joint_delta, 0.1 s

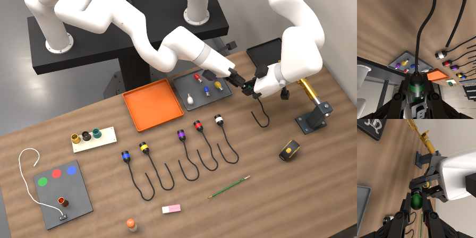R joints 39 48 13 77 -16 -2 -66, 597 298 162, 50 69 -52, 56 19 81, 21. L joints -28 45 30 60 5 100 53, 630 344 145, -30 -43 -85, 81 -58 1, 25. Camera 1182 -100 1195, -42 14 -90, 27 96 2

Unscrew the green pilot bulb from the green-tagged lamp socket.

R471506524492365502331494 L501502499497499503502475
